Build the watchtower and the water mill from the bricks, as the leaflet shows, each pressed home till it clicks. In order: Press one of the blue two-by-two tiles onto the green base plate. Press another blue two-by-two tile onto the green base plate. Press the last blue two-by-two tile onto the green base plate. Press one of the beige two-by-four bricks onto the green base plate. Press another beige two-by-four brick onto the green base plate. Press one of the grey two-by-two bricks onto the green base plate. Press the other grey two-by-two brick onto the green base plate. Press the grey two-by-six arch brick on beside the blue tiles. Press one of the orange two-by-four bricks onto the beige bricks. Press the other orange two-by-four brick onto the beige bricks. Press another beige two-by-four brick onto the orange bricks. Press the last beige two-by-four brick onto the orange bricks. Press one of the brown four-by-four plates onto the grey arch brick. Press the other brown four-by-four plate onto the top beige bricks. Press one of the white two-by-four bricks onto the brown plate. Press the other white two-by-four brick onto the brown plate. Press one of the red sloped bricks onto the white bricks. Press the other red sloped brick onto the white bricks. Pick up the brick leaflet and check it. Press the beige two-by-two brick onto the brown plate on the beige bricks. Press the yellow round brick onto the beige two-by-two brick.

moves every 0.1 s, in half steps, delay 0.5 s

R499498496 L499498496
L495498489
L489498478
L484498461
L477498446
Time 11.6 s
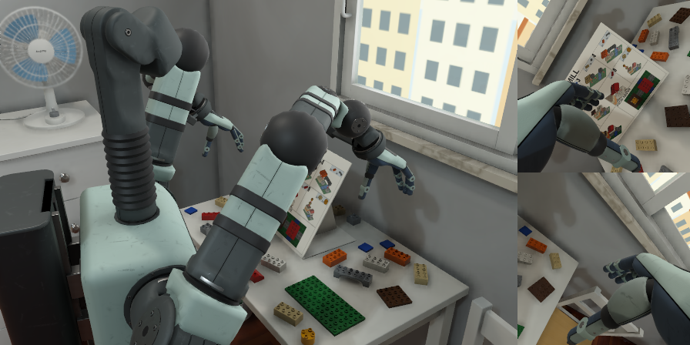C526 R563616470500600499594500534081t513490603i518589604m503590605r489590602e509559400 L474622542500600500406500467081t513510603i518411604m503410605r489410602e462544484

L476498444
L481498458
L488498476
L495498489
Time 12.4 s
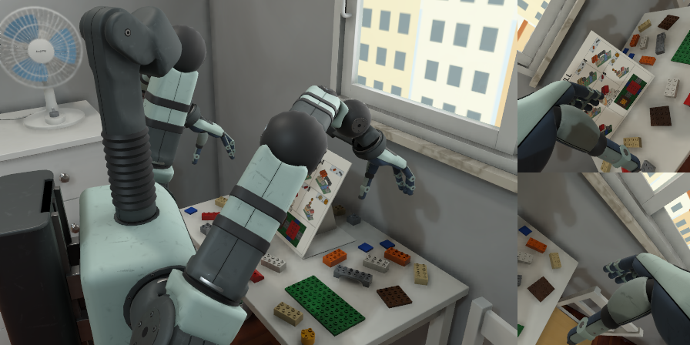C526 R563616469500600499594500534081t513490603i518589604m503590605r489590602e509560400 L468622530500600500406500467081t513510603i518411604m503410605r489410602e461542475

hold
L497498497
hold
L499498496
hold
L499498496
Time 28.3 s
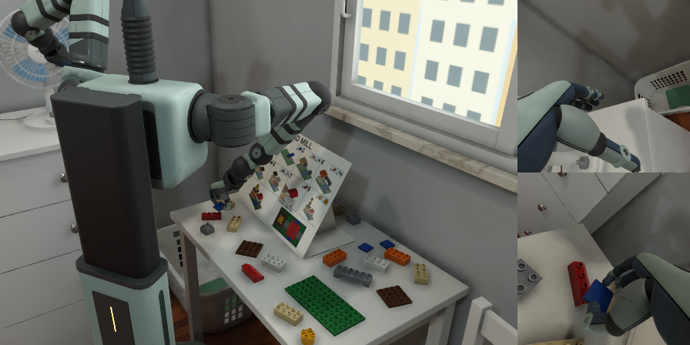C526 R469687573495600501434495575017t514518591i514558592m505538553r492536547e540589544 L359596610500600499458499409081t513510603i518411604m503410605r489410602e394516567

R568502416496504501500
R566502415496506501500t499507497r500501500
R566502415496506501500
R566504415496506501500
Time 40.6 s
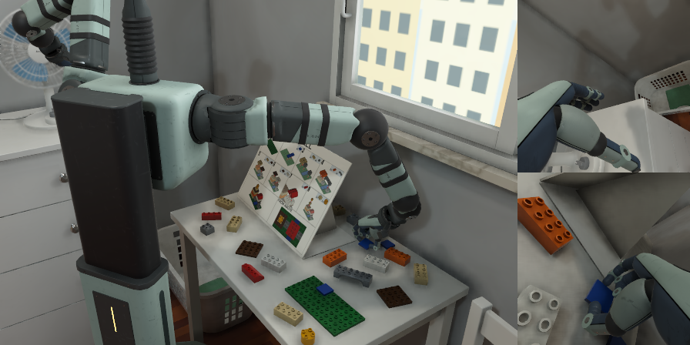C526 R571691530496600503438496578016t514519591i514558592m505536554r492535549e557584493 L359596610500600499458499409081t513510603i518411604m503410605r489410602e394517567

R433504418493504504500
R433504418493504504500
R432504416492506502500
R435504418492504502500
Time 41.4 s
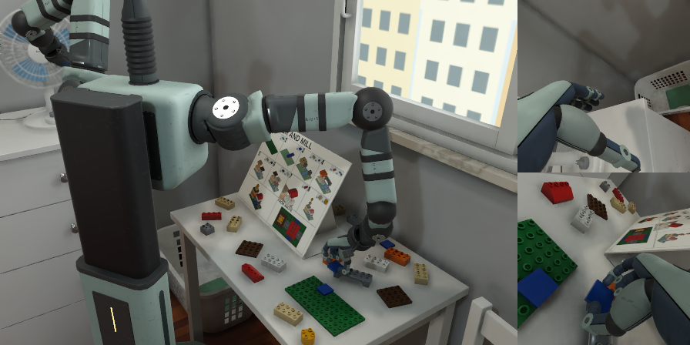C526 R543690496491599494444500583016t514519591i514558592m505537553r492536547e556576487 L359596610500600499458499409081t513510603i518411604m503410605r489410602e394517567

hold
hold
R500500500499502498500
hold
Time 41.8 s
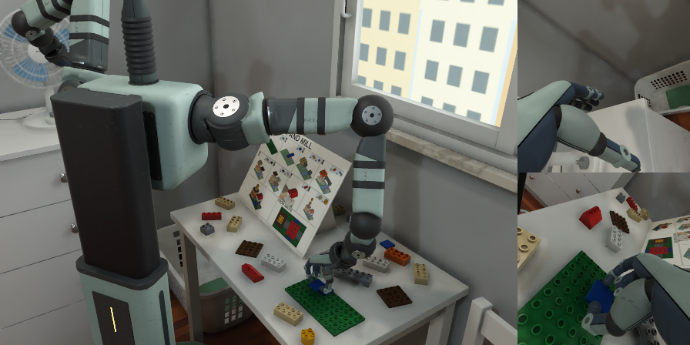C526 R531691481489599491445501584016t514519591i514558592m505537553r492536547e556580482 L359596610500600499458499409081t513510603i518411604m503410605r489410602e394517567

R497498499500500500500
R498498501
R501500502499500503500
R504504505497500503500
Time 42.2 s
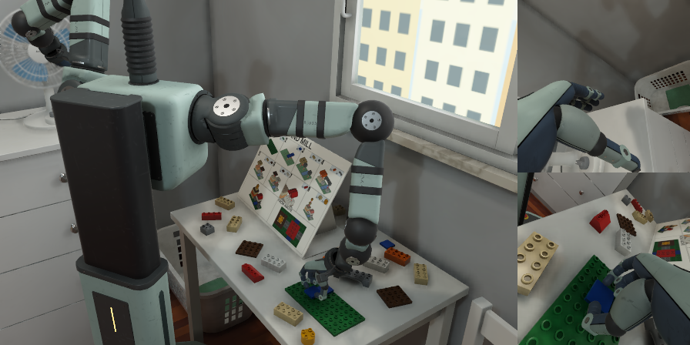C526 R530692480489599491445502584016t514519591i514558592m505537553r492536547e556581481 L359596610500600499458499409081t513510603i518411604m503410605r489410602e394517567

R506506505497502503500
R506506505495502504500e498500494
R503506503e498502494
R498506501e498504492
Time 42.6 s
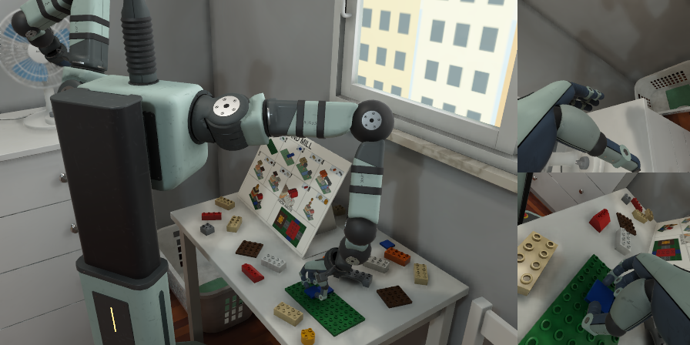C526 R530692480489599490446502584016t514519591i514558592m505537553r492536547e556581481 L359596610500600499458499409081t513510603i518411604m503410605r489410602e394517567

R497504499
hold
hold
R497500499508500493500
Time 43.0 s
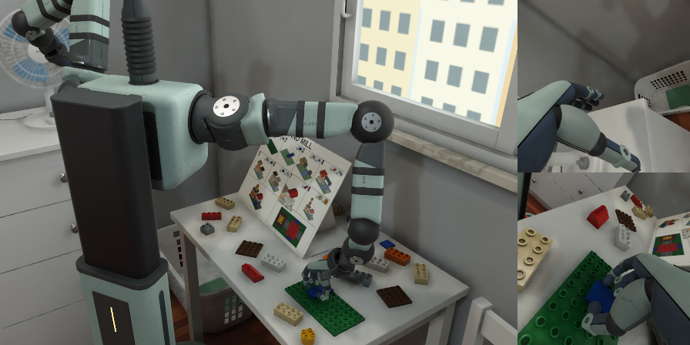C526 R531694481486598488447503584016t514519591i514558592m505537553r492536547e555581481 L359596610500600499458499409081t513510603i518411604m503410605r489410602e394517567

R497500499514500485500t500513495i502486495m500500501r500500501
R497500497517500480500t501520491i504479490
R497500497515500481500t502523489i505477487
R497508497511500488500t502524488i505476486
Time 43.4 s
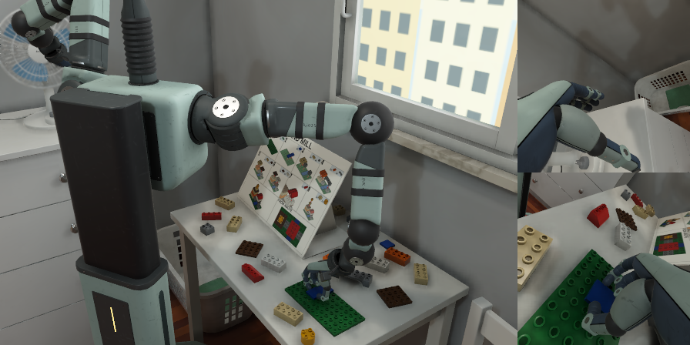C526 R531695481486598488447503584016t514519591i514558591m505537553r492536547e555581480 L359596610500600499458499409081t513510603i518411604m503410605r489410602e394517567

R497518499m500500499r500501499
R499522498
R497526499t503524489
R497528499
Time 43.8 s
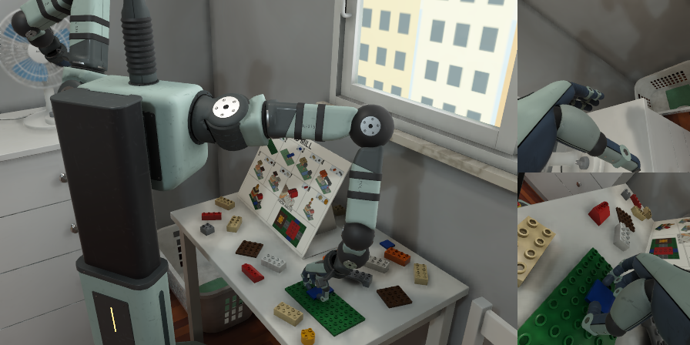C526 R531694481498600498447501584016t514519591i514558592m505537553r492536548e555583477 L359596610500600499458499409081t513510603i518411604m503410605r489410602e394517567

R497526499
R497514499
R497502499
R497500499
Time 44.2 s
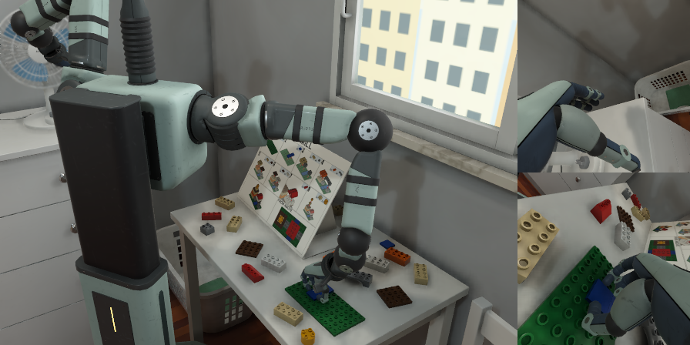C526 R531696481500600501446500584016t514519590i514558591m505537553r492537547e554584475 L358596610500600499458500409081t513510603i518411604m503410605r489410602e394517567

hold
hold
hold
R497500497505500503500
